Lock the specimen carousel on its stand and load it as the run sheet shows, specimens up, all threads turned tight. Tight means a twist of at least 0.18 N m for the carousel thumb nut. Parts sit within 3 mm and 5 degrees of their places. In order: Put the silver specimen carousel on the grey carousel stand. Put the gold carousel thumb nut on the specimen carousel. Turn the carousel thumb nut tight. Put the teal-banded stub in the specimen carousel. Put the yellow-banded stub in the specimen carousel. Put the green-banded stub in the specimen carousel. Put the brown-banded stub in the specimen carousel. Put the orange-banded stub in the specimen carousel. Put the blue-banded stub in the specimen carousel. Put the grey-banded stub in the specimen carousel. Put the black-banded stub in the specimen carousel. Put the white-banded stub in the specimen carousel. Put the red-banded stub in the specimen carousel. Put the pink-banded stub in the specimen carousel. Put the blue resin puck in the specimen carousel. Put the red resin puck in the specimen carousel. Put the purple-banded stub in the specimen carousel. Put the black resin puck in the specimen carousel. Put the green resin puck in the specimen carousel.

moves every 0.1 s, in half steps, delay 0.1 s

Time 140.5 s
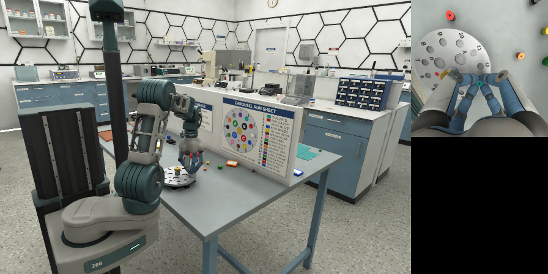C519 R486625498500600500596500472011t500485657i515500658m500515657r485500657e463530436

R500510500
R500508500
R500500500t500504498i492500496m500493497r507500497
Ri491500496
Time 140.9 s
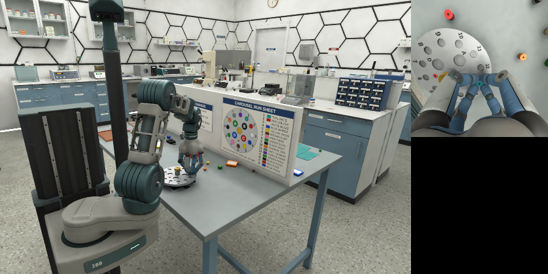C519 R486627498500600500596500472011t500485657i514500657m500515657r485500657e464531437

hold
Rm500492496r508500496
hold
hold
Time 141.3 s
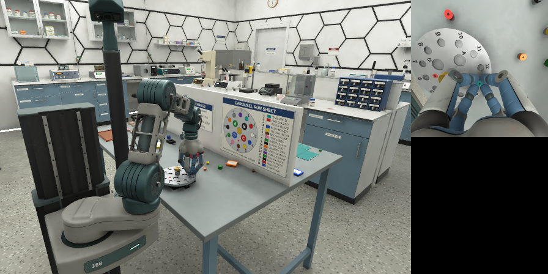C519 R486627498500600500596500472011t500486657i514500657m500515657r485500657e464531437

R500500498i492500496m500493497r507500497
Rt500502499i496500498m500497498r503500498
Rt500499500i501500500m500501500r499500500
Rt500497500i503500500m500503500r497500500
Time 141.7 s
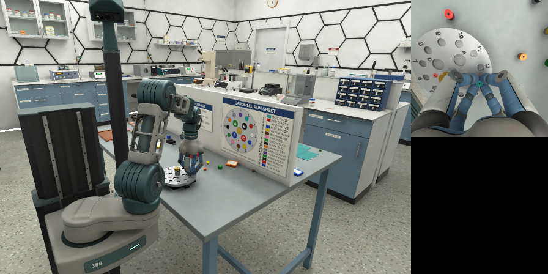C519 R486627498500600500596500472011t500485657i515500657m500515657r485500657e464531437

Rt500496500i504500500m500504500r496500500
hold
Rm500501500
hold
hold
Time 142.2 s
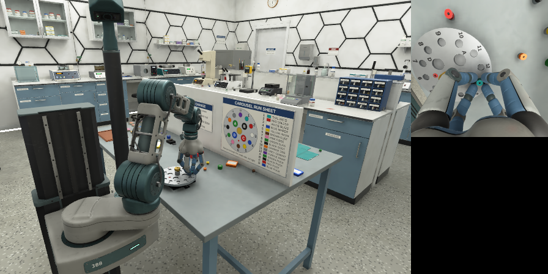C519 R486627498500600500596500472019t500481657i518500657m500519657r481500657e464531437

R500490500i501500500
R502476502
R508456513i502500500m500501500
R515446530i501500500
R532458560t500499500
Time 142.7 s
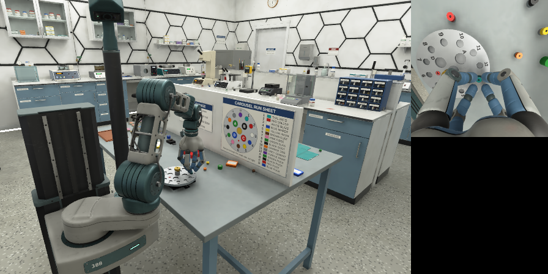C519 R486623498500600500596500472019t500481657i519500657m500519657r480500657e463530436

R549480587
R560494608
R562500615
R558510608
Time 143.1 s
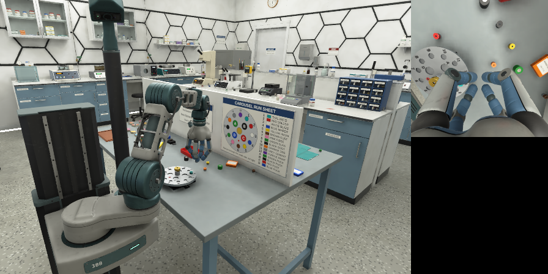C519 R496616516500600500596500472021t500480657i520500657m500520657r480500657e468536451

R550516591
R534514561
R517508532
R506504511502500500500
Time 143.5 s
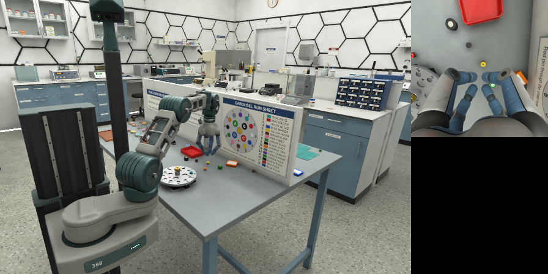C519 R507618534499600499596500472021t500480657i520500657m500520657r480500657e473550471

hold
R500500502
hold
hold
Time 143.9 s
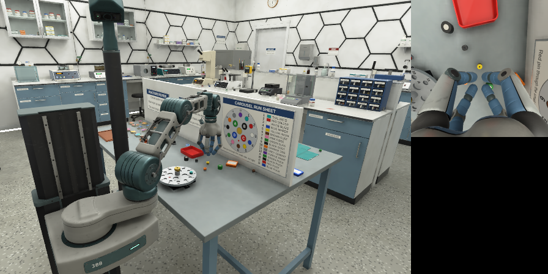C519 R508618536499600500596501472021t500480657i520500657m500520657r480500657e474551472

hold
R498500500500494500500
R497502505500484500500
R495514509500462500500
R492530513500444498500
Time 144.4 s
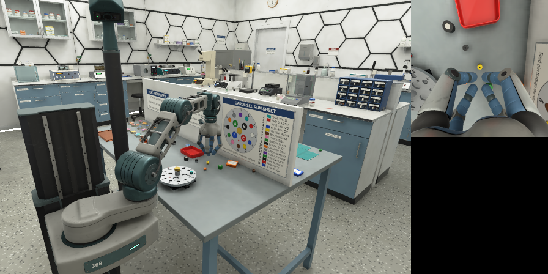C519 R507619536499600500597501477021t500480657i520500657m500520657r480500657e474552472

R492556513500440498500
R492570513500448500500
R497560507500466500500
R498536502502484500500
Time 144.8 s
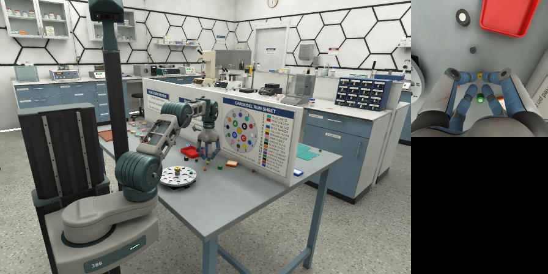C519 R506629539500600500599500517021t500480657i520500657m500520657r480500657e474556475

R498514500
hold
hold
hold
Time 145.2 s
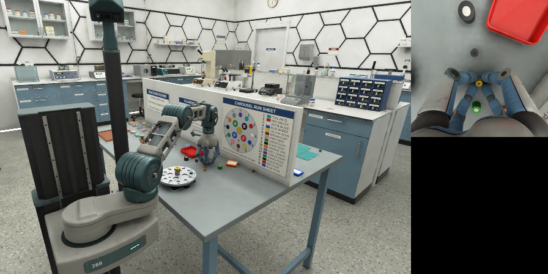C519 R506634540500600500597500524021t500480657i520500657m500520657r480500657e474558475

Rt500504500i495500500m500495500r505500500
hold
Rt500504500i495500500m500495500r505500500
Rt500504500i495500500m500495500r505500500
Rt500500499i499500499m500499499r501500499
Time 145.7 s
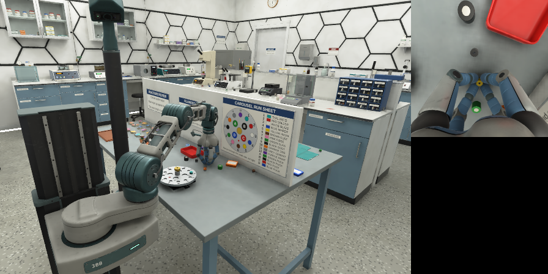C519 R506634540500600501597500524014t500483657i516500658m500516657r484500658e474558475

Rt500502498i494500497m500495497r506500497
Rt500505497i490500495m500491495r510500495
Rr509500495
hold
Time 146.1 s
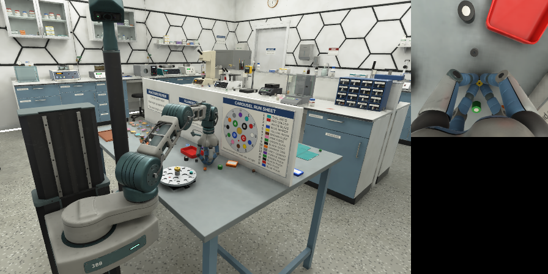C519 R506634540500600501597500524011t500484656i515500657m500515657r485500657e474558475

hold
R500492500
R500482500
R500458500
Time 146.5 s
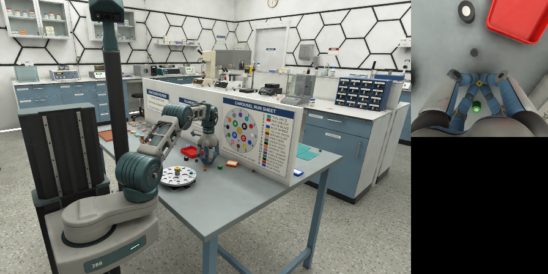C519 R506633540500600500597500524011t500485656i515500657m500514657r485500657e474557475

R500434500
R495418497
R492418489
R479436469
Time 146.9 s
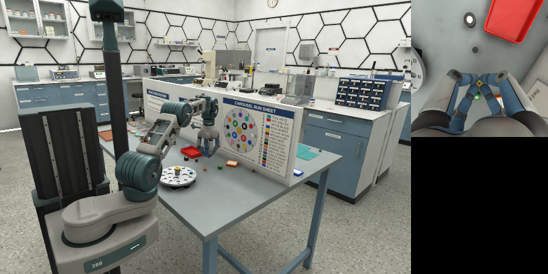C519 R506621539500600501597500524011t500485656i515500657m500514657r485500657e473554474

R463458445
R446480420
R437492403
R430498396
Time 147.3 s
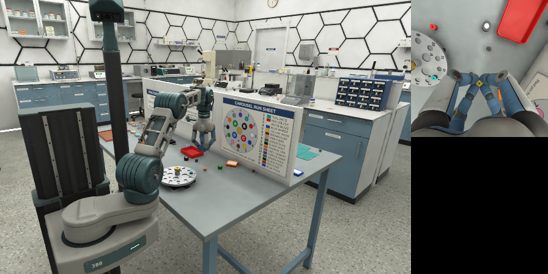C519 R500611531501600501597499524011t500485656i515500657m500514657r485500657e469543462

R428498394
R428500394
R430500394
R430500394
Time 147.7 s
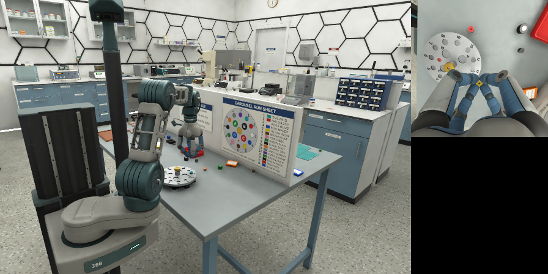C519 R483611507501600501597499524011t500485656i515500657m500514657r485500657e462531439

R430502398
R441512411
R452528431
R471548458
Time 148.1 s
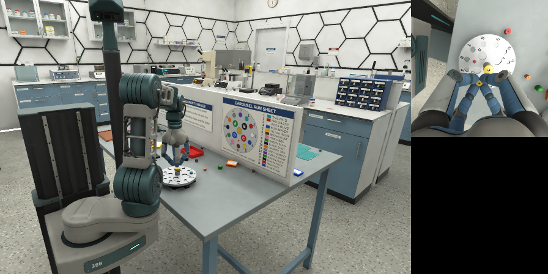C519 R469612486501600501597499524011t500485656i515500657m500514657r485500657e456525418

R487558480
R495548493
R498530498
R500512500
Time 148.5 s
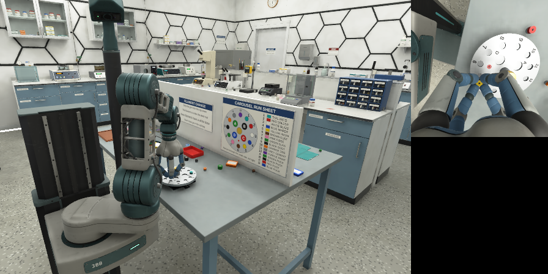C519 R465623480500600501597500524011t500485656i515500657m500514657r485500657e455525416

hold
hold
R500500500t500504499i490500495
hold
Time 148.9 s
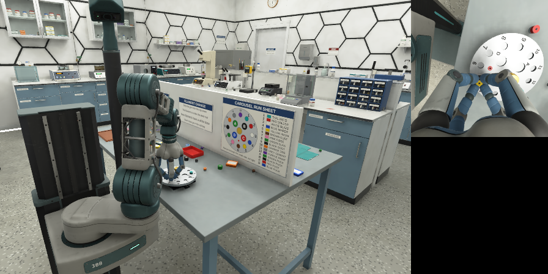C519 R465624480500600500597500524011t500485656i515500657m500514657r485500657e456525417

hold
hold
hold
R500502502
R498506502
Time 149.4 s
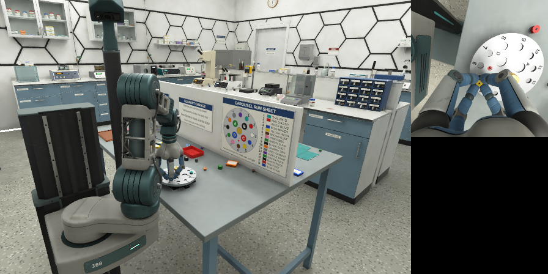C519 R465624480500600501597500524011t500485657i515500657m500514657r485500657e456525417

R498508502
R500510500
R500510500
R500508500
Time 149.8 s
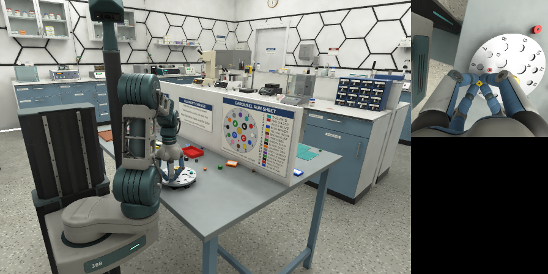C519 R465626480500600500597500524011t500485657i515500657m500514657r485500657e456525418

R500506500
R500500500
hold
hold
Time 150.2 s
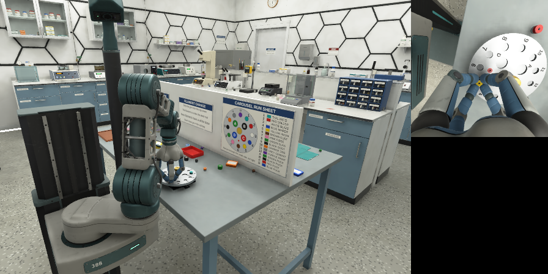C519 R465627481500600501597500524011t500485657i514500657m500514657r485500657e456525418

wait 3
Rt500503498i493500496m500494497r506500497
Rt500501499i498500499m500498499r502500499
Rt500499500i501500500m500501500r499500500
Rt500497500i503500500m500503500r497500500
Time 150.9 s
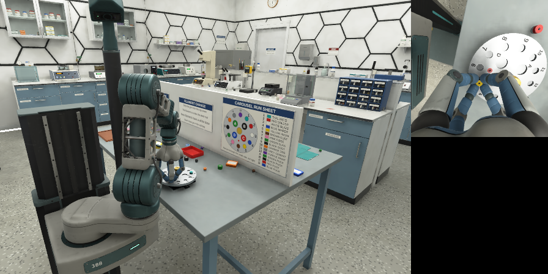C519 R465627481500600501597500524012t500484657i515500657m500515657r485500657e456525418

Rt500497500i503500500m500503500r497500500
hold
hold
hold
R500492498
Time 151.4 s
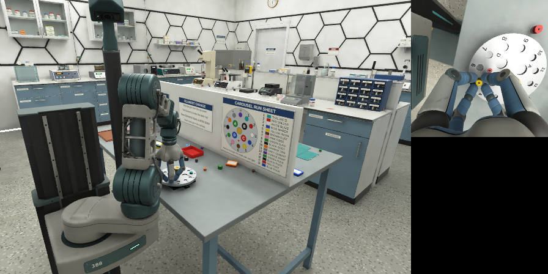C519 R465627481500600501597500524018t500481657i518500657m500518657r482500657e456525418

R500480498
R504452489i502500500m500501500r499500500
R512430474t500499500
R525420443m500501500r499500500
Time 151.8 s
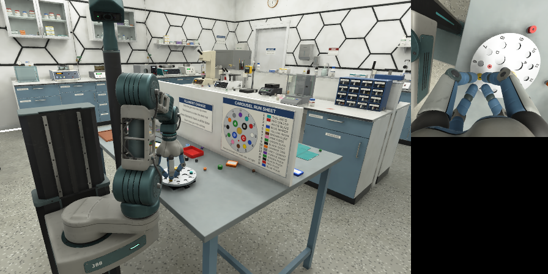C519 R466620479500600501597500524019t500481657i519500657m500519657r481500657e455525415

R537426415498500500500m500501500
R545450393
R549476382
R553492378
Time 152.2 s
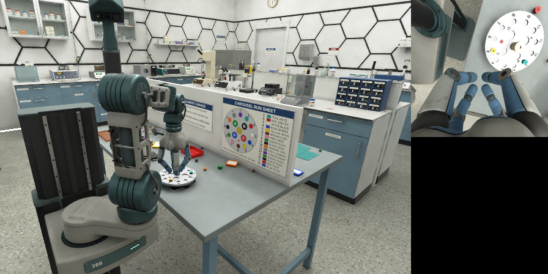C519 R473607460500600501597500524020t500480657i520500657m500519657r481500657e453524396

R552498376
R552500376
R551500380
R545500391
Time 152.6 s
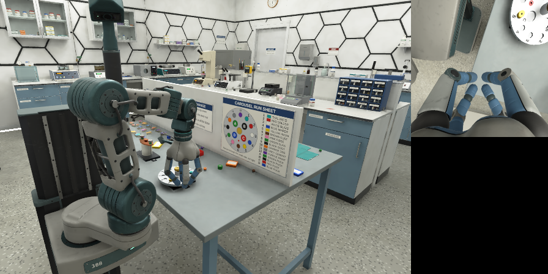C519 R484606434500600501597500524021t500480657i520500657m500520657r480500657e444525379

R540500408
R526500439
R515500467
hold
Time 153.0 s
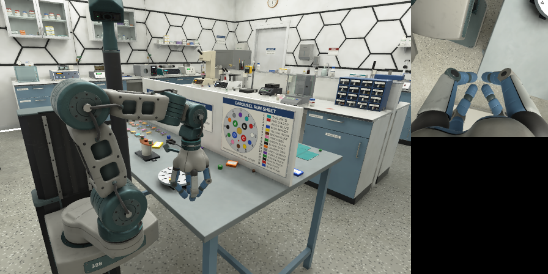C519 R491606418500600501597500524021t500480657i520500657m500520657r480500657e437525373

R502500498
hold
hold
B503500500
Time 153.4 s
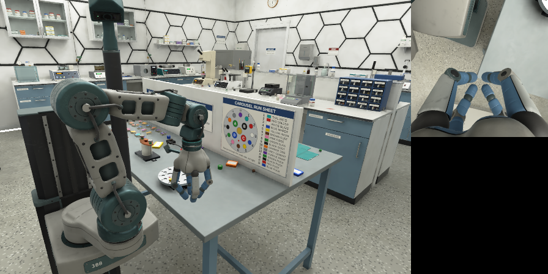C519 R492606417500600500597500524021t500480657i520500657m500520657r480500657e436525373

B514500500
B528500501
B541500503
R502502498500500500500 B550500505
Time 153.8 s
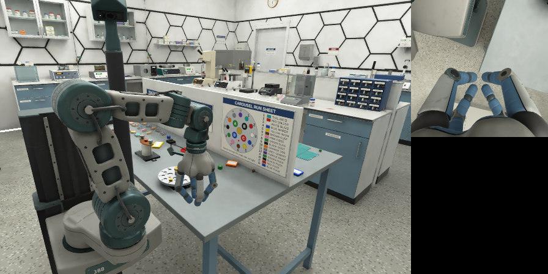C519 R495606412500600500597500523021t500480657i520500657m500520657r480500657e440525368

B556501505
B558501504
B556501502
B550500500
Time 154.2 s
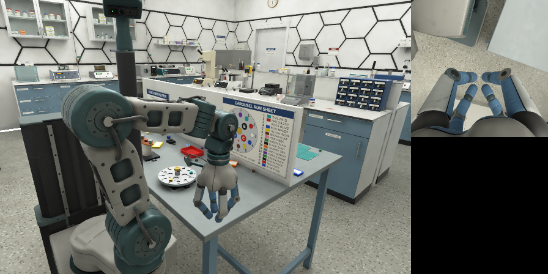C519 R512606392500600500597500524021t500480657i520500657m500520657r480500657e455525350

B541500500
B529500501
B514500501
B505500502
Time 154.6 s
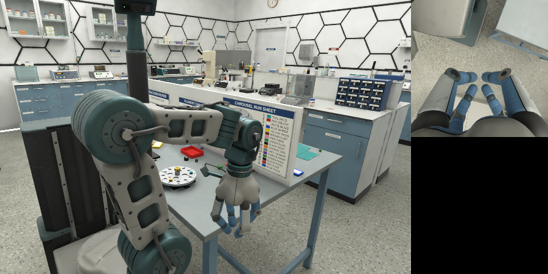C519 R523606379500600500597500524021t500480657i520500657m500520657r480500657e467525336

B505500506
B511501512
R502500498 B518501520
B524501526
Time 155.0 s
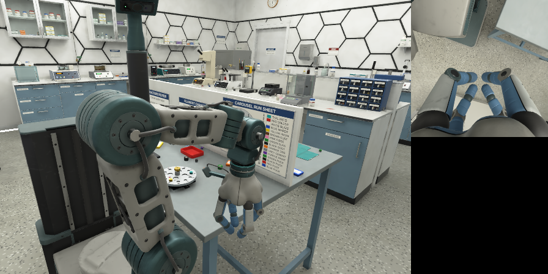C519 R524606379500600500596500526021t500480657i520500657m500520657r480500657e470525334

B530501532
B535502539
B540502545
R500500502 B544502549
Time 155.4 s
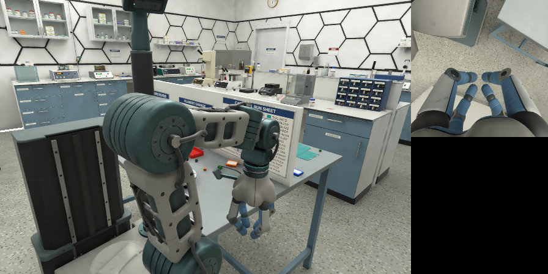C519 R533606379500600500593500538021t500480657i520500657m500520657r480500657e483525328

B549503553
B553503559
B557504562
B560504566
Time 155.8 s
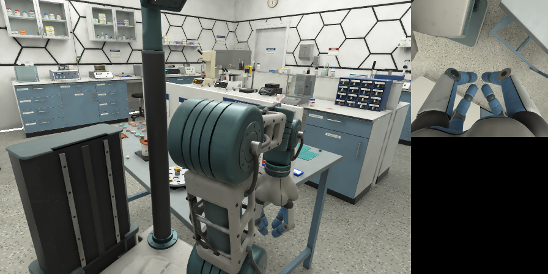C519 R547606380500600500585500553021t500480657i520500657m500520657r480500657e505525322

B564505570
B566505572
B568505574
B570505576
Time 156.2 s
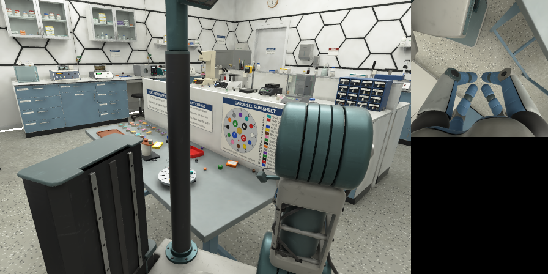C519 R562606384500600500573500568021t500480657i520500657m500520657r480500657e535525319

B572506579
B572506580
B572506579
B572506578
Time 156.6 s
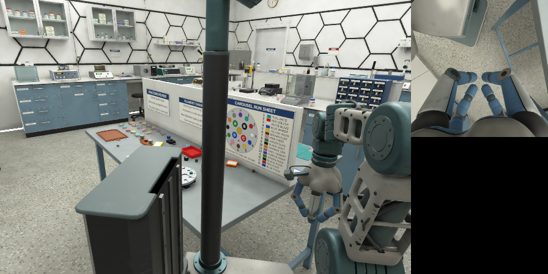C519 R579606394500600500554500584021t500480657i520500657m500520657r480500657e570525324

B572506578
B571506577
B569506576
B567505573
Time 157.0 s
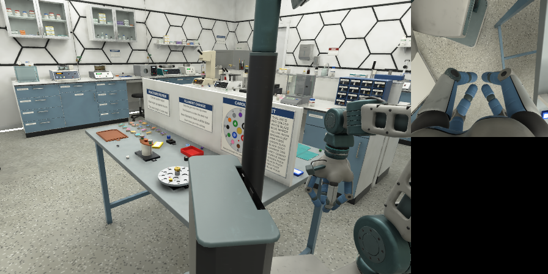C519 R595606409500600500529500596021t500480657i520500657m500520657r480500657e602525337

B565505570
B562505567
B559504564
B555504558
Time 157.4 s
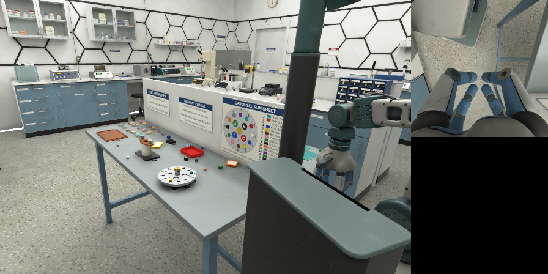C519 R605606424500600500507500600021t500480657i520500657m500520657r480500657e627525356

B551503554
B547503549
B543502543
B538502538
